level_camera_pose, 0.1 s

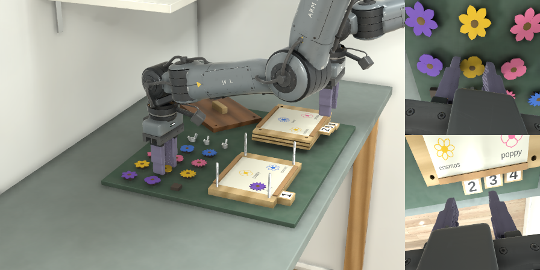R 306 626 1548, 0 100 0, 41 0 91, 46. L -93 706 1395, 0 100 0, 54 0 84, 35. Base. Camera 737, 0 41 91, 100 1 0
R576657637500600500541500591046 L477676599500600500554500584035 B500500500

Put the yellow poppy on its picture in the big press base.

L482671598500600500552500586033
